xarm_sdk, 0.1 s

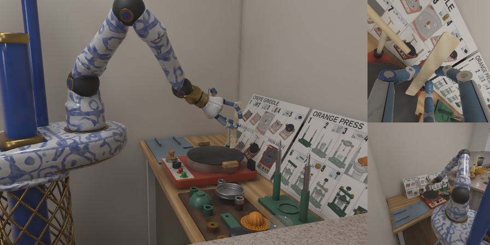R 529 -313 205, 77 -35 -53, -20 -93 31, 31, tips 0 -28 146, 19 11 145, -18 11 145. Base. Camera -349 -1110 462, 60 77 -22, 79 -62 0
arm.set_servo_cartesian([529.1, -313.1, 205.2, 149.4, -52.0, 12.9])
arm.set_gripper_position(186)
arm.move_thumb(0.0, -27.7, 146.0)
arm.move_index(18.7, 11.0, 144.9)
arm.move_middle(-18.1, 10.9, 145.0)
base.move(0.0, 0.0, 0.0)

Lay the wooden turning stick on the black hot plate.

arm.set_servo_cartesian([524.7, -367.1, 208.5, 156.4, -64.9, 3.4])
arm.set_gripper_position(95)
arm.move_thumb(0.0, -18.0, 142.8)
arm.move_index(18.0, 3.8, 143.1)
arm.move_middle(-18.8, 5.5, 143.5)
